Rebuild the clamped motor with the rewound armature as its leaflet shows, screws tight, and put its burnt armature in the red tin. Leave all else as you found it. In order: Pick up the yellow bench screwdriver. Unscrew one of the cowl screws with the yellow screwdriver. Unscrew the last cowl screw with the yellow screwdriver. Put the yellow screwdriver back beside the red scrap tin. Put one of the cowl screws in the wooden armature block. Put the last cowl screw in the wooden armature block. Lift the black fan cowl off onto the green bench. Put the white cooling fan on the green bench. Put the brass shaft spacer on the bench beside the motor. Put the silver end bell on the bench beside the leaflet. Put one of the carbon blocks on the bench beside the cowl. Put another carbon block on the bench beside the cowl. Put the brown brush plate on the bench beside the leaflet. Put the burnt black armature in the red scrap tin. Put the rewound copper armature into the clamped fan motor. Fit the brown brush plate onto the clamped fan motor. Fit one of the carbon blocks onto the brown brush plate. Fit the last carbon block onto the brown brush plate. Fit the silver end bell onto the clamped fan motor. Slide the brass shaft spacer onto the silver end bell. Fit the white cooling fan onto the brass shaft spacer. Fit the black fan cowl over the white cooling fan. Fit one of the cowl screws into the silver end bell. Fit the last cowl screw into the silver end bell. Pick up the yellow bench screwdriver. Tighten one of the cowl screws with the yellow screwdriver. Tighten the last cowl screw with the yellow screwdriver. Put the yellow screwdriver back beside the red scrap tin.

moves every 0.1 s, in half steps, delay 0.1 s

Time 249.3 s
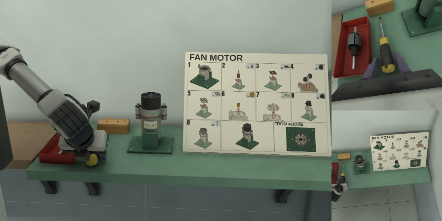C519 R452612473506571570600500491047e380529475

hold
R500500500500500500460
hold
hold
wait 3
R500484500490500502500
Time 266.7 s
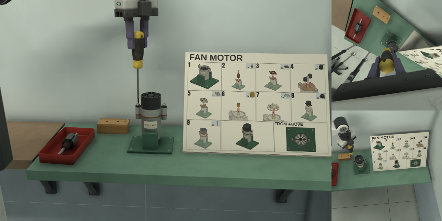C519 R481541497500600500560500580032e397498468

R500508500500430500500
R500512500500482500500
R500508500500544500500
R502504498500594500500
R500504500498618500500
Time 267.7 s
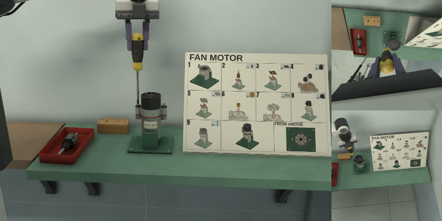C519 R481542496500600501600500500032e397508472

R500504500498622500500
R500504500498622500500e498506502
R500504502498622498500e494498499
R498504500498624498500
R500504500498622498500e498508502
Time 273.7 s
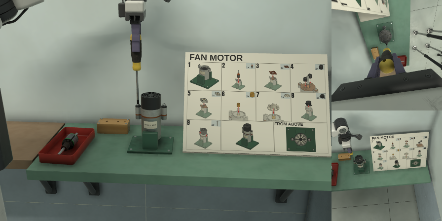C519 R481542497500600500477500403032e397510473

R502504502498622500500e500498498
R502504502498622500500
R502504500498622498500
R502504500498622498500e500498500
R502504500498622498500
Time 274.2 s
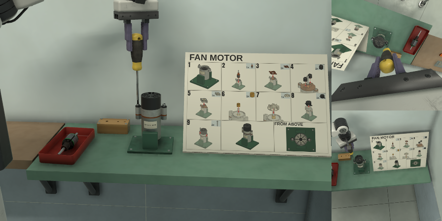C519 R481542497500600500402500479032e398510473

R502504500498612500500
R502504500498572500500
hold
hold
hold
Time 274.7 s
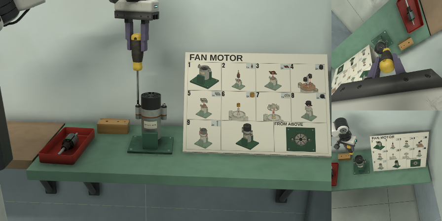C519 R481542497500600501409500542032e398511474

R500492500498450500500
R500484500498400500500
R498484498500382500500e494466487
R498494498502380500500e490468487
R498502500502380500500
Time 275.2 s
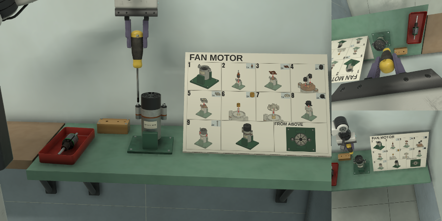C519 R481540497500600500403500475032e397505471

R500506500500380500500
R500504500500380500500
R500500500502378500500
R500498498502378500500e497486494
R500498498500380500500
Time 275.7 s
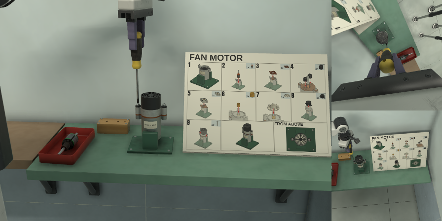C519 R481541497500600500481500402032e396500469

R500500500500380500500e500506502
R500500500500380500500e500506502
R502500500500380500500e500502500
R502498500502380500500e500500500
R502500498502380500500
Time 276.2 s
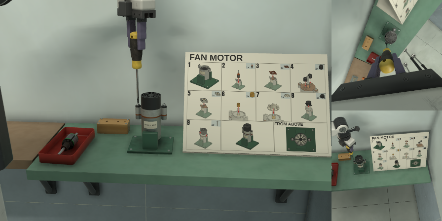C519 R481541497500600500580500440032e396500469

R500500500500378500500e502502502
R500498500500378500500
R502500502500380500500e505506503
R500500500500380502500
R500500500500380500500e502496498
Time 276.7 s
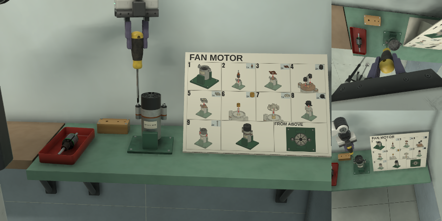C519 R482541496500600500589500546032e397499469

R500500500500380500500e500504502
R500504502500388500500
R500510502500428500500
R500510500500482500500
R500506498500546500500
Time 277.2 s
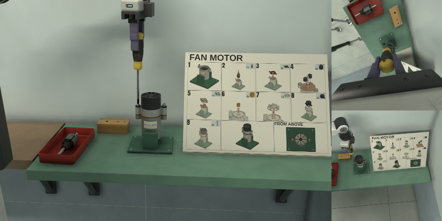C519 R482542497500600500522500598032e397498468

R500506498500596500500
R500504500498618500500
R500504500498622500500
R500504500498622500500
R500504500498622500500
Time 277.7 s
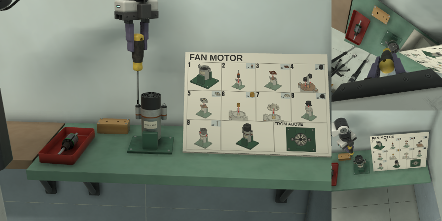C519 R481542496499600501590500543032e397504471

R498504500498622498500
R498504500498622498500
R500504500498622498500
R500504500498622500500
R500504500498622498500e498500500
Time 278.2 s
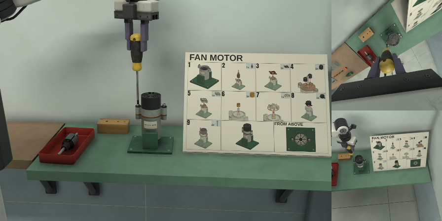C519 R481542496499600501578501438032e398510473

R498504500498622498500
R500504500498624498500
R500504502498622500500e500500500
R500504502498622500500e498494498
R500504500498622498500
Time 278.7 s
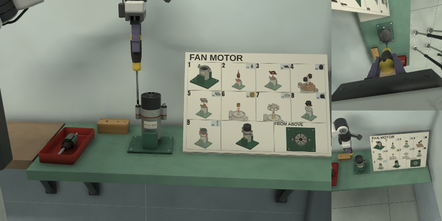C519 R481542497500600501488500401032e398510473

R500504502498622498500e498502500
R502504502498622500500e500496498
R502504500498622500500
R502504500498622500500e502504502
R500504502498622498500e498496498
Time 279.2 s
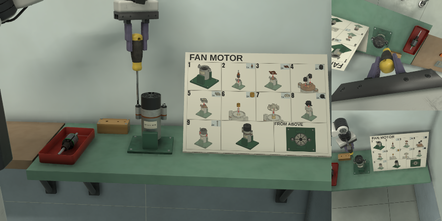C519 R481542497500600501402500479032e398510473

R500504500498614498500
R502504500498572500500
hold
hold
hold
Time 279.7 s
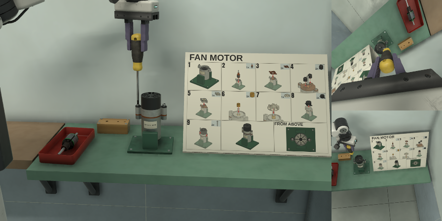C519 R481542497500600500409499542032e398510473

R500492500498452498500
R500484500500402500500
R500484498500380500500
R498494498500380500500
R498502500500380500500
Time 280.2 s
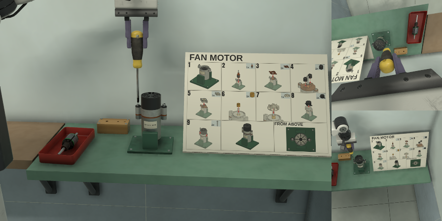C519 R481540497500600500403500475032e398505471

R498506500500380500500
R498504498502380500500
R500500500502378500500
R502498498500378500500e501488496
R500498500500380500500
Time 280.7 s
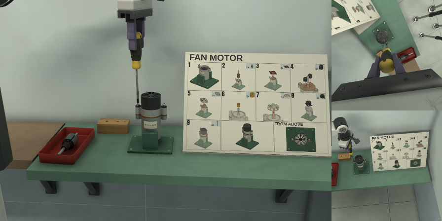C519 R481541497500600500481500402032e396500469

R500500500500380500500e498506502
R500500498502380500500
R502500498500380500500e501506504
R502498500500380500500e502502502
R502500502500380500500e504502501
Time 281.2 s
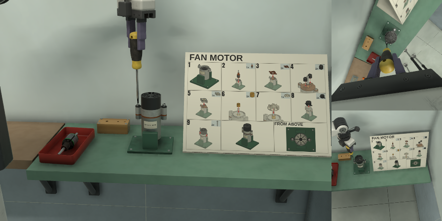C519 R481541496501600500580499440032e396500469

R500500500500378502500e502500500
R500500500500378502500e502496498
R500500500500380502500e504502501
R502500500500380500500
R502500500502380500500e502498500
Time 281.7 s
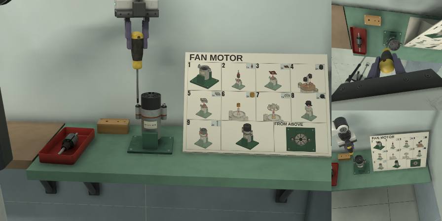C519 R481541497500600500593500536032e397500469

R500500500502380500500e498502500
R500504502500388500500
R498508502498428500500
R500510500500482500500
R500508498500546500500
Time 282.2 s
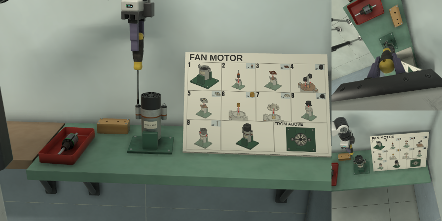C519 R481542497500600500522500598032e397498468

R500504498500594500500
R500504500498616500500
R500504500498622500500
R500504500498622500500
R500504500498622500500
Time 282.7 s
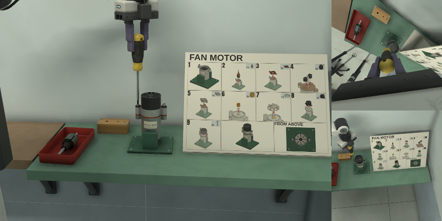C519 R481542496499600500590500544032e397504471

R498504500498622498500
R498504500498622498500
R498504500498622498500
R500504500498622498500
R500504500498622498500e496504501
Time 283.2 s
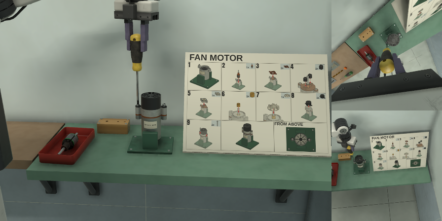C519 R481542496500600500579501438032e398510473

R500504500498622498500e496496499
R500504500498622498500
R500504502498622500500e500506502
R500504502498624498500e496498499
R500504500498616498500
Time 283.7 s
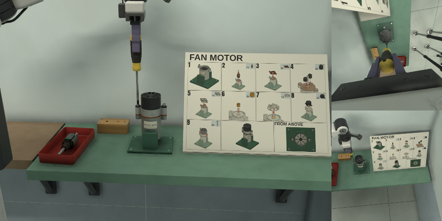C519 R481542497500600501479500402032e397509473

R502504500498574500500
R502504500498528500500
hold
hold
R500504500498538498500
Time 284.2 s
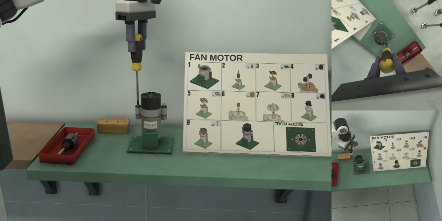C519 R481542497500600501440500420032e398510473

R500504500498576498500e496494499
R502504500498590500500
R502504500498586500500
R502504500498556500500
hold
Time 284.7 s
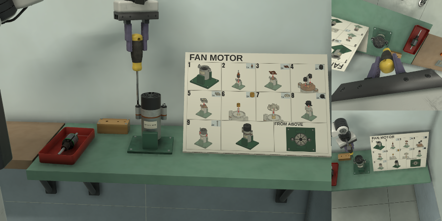C519 R481542497500600501405500470032e398510473

hold
R500504500
R500502500498498498500
R500486500498480498500
R500468500498456500500
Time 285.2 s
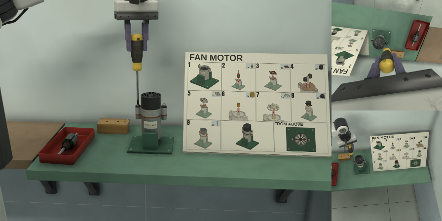C519 R481542497500600500405500468032e398510473

R502456500500426500500
R502456500502402500500
R502460500502390500500
R502460500500388500500
R504460499500390500500
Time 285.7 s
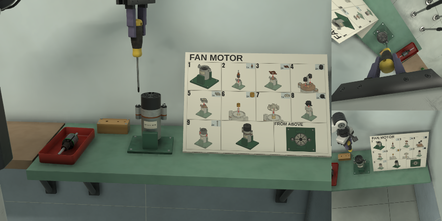C519 R482530497500600500464500407032e400500469

R506460501500390500500
R512464500502390500500
R518470499502390500500e524480488
R528482497502390500500e533488492
R536494498500388500500e537490492
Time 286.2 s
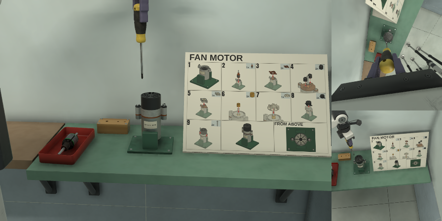C519 R486522496500600500561500421032e405493465

R540498497500388500500e542500497
R540500497502390500500e542502497
R540502497502390500500
R538500496500388500500e540502495
R532508497500388500500e532508499
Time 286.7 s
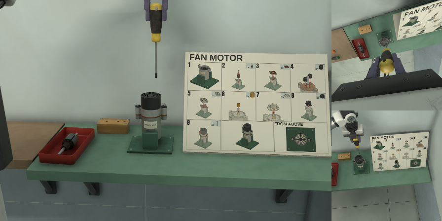C519 R496522495500600500599500513032e417492464

R526522498500390500500
R516532499502390500500e507510505
R508534499502392500500e498516511
R502534500500402500500
R500528500500420500500
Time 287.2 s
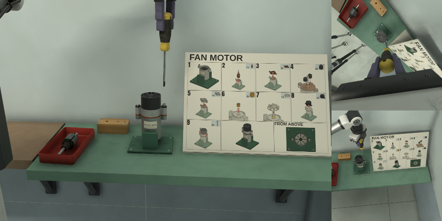C519 R500530495500600500544500590032e418495465

R500516500500454500500
R500504500500484500500
hold
hold
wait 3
R500526500
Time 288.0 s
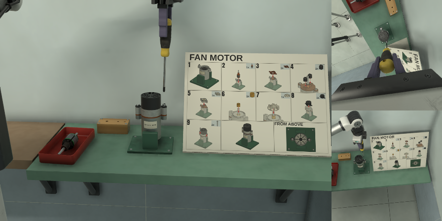C519 R500532495499600500525500597032e418494465

R502550500500498498500
R502550500
R500534498500508500500
R500518498500550500500
R500508500498596500500
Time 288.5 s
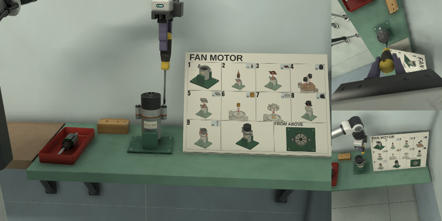C519 R501541495500600501538499592032e416498467

R500506500498618500500
R500506500498620500500
R500506500498620498500
R500506500498622498500
R500506500498622498500
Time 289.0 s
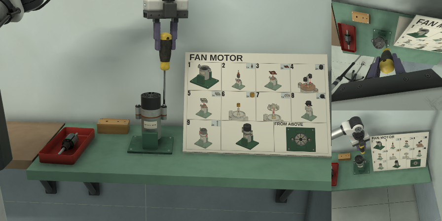C519 R500541495499600500600500508032e416504470

R500506500500622498500
R500504500500622498500
R500504500498622498500
R500504502498622498500
R500504502498622498500
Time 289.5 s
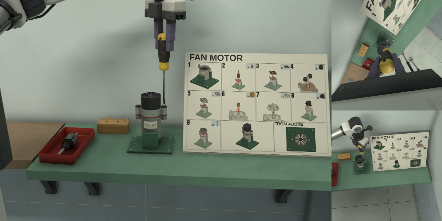C519 R500542495500600500560501420032e416507471

R500504502498622498500
R502504502500622498500
R502504502500622498500
R502504502500622500500e500500500
R502504502498622500500
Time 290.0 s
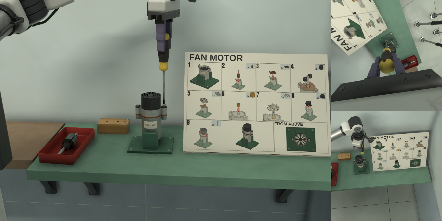C519 R500542495500600500444500417032e417510472

R502504502498620498500
R504504499498620498500
R504504499498622498500e498494498
R504504499498622498500
R504504499498614498500
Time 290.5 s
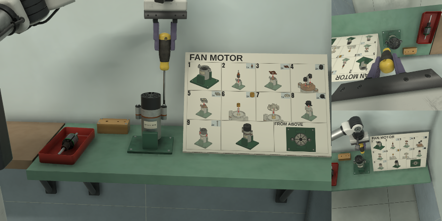C519 R500542496500600500401500515032e417510472

R504504499498572500500
R502504500498526498500
R502504500500504498500
hold
R502502500500492498500
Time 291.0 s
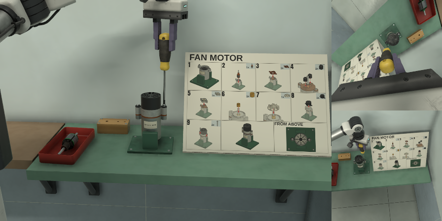C519 R500542496499600500411499545032e418511472

R500492500500450498500
R500484500500404498500
R500484500500384498500
R498494500500380500500
R498502500500380500500
